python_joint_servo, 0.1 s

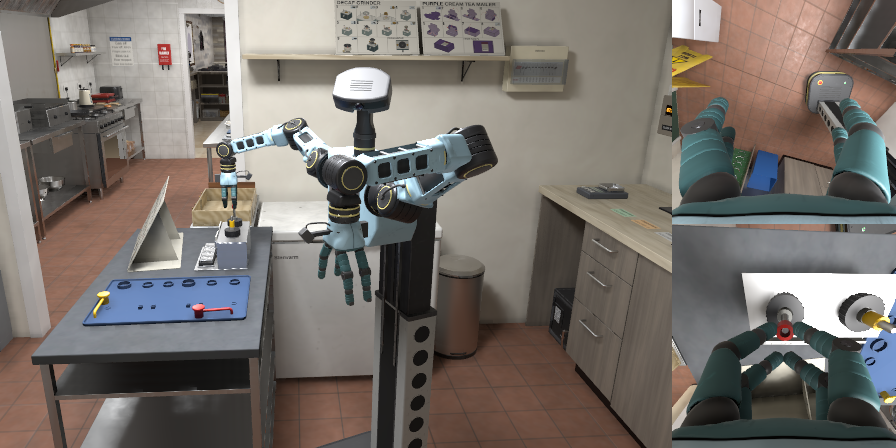R joints 28 108 -55 67 116 -74 -111, 270 -708 207, 0 1 -100, 32 95 1, 13, tips 18 -14 131, 19 16 131, -19 7 129, -19 -9 129. L joints 20 129 -20 106 -54 84 -90, 345 478 367, 0 0 -100, 0 -100 0, 112, tips 19 66 131, 19 -66 131, -19 -66 131, -19 66 131. Torso joints 832. Base. Camera 786 1381 820, -40 -86 -31, -91 42 1
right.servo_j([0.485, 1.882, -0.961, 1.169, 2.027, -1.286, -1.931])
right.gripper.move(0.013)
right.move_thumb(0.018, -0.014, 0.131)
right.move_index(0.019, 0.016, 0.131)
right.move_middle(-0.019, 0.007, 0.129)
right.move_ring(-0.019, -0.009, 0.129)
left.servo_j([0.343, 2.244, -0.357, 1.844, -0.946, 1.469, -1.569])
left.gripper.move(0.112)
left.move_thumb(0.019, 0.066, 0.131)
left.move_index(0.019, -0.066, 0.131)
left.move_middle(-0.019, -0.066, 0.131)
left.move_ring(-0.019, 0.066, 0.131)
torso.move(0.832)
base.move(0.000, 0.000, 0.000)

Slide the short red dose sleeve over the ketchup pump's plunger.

right.servo_j([0.481, 1.849, -0.998, 1.161, 2.027, -1.237, -1.932])
right.gripper.move(0.000)
right.move_thumb(0.018, -0.008, 0.129)
right.move_index(0.019, 0.008, 0.128)
right.move_ring(-0.019, -0.008, 0.129)
